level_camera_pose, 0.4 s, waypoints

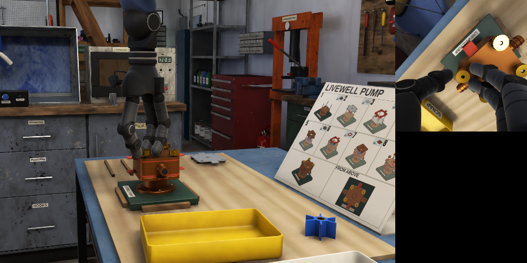R -115 196 977, 0 100 0, 49 0 87, 27, tips 0 -26 176, 15 24 178, -15 24 178. Base. Camera 331, 0 16 99, 100 -1 0
R471549494500600500549500587027t500500500i500500500m500500500 B500500500

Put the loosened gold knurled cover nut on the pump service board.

R471549494500600500549500587015t500507500i500492500m500493500
